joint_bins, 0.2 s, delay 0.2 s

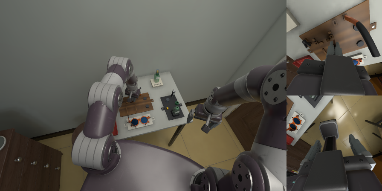R joints -6 5 26 124 0 24 6, 331 -161 312, 0 0 -100, 0 -100 0, 94. L joints 7 69 19 69 0 22 -11, 506 244 60, 1 0 -100, -7 -100 0, 6. Torso joints 890. Base. Camera 11 22 933, 53 16 -84, 29 -96 0

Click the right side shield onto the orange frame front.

128 128 128 128 128 128 128 255 108 115 141 148 126 109 148 0 128 128 128 128
